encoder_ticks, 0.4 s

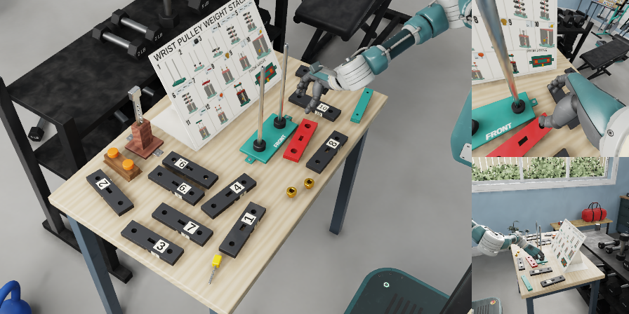R joints 58 51 -93 111 14 -74 134, 533 -164 83, 29 27 -92, 68 -73 0, 64, tips 15 8 124, 24 88 126, 6 87 125, -10 40 66, -22 39 59. Torso joints 730. Base. Camera 54 882 1108, 38 -55 -75, -82 -57 0
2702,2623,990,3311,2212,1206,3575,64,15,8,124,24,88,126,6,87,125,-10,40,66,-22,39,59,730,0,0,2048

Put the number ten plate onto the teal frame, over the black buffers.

2725,2609,1003,3263,2320,1067,3615,55,15,12,124,24,84,126,6,82,125,-10,40,66,-21,39,60,729,0,0,2048
